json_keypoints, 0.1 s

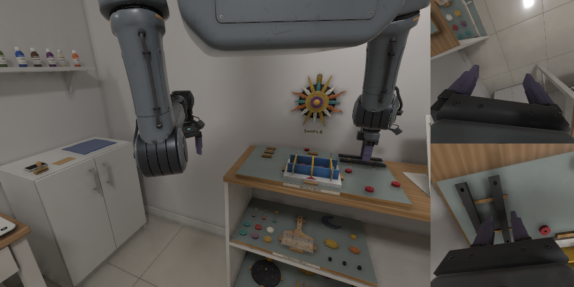R 406 -587 62, 0 0 -100, -87 49 0, 36. L 359 200 148, 0 0 -100, -50 87 0, 94. Base. Camera -407 141 456, 94 -6 -33, -8 -100 -4
{"right": {"points": [405.9, -587.9, 181.9, 430.0, -601.2, 61.8, 381.5, -573.6, 62.0]}, "left": {"points": [359.7, 200.4, 268.1, 330.9, 249.7, 148.1, 387.7, 150.8, 148.0]}, "base": [0.0, 0.0, 0.000]}

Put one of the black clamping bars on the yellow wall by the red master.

{"right": {"points": [405.5, -587.6, 168.4, 430.3, -601.4, 48.5, 381.8, -573.8, 48.3]}, "base": [0.1, 0.2, 0.000]}
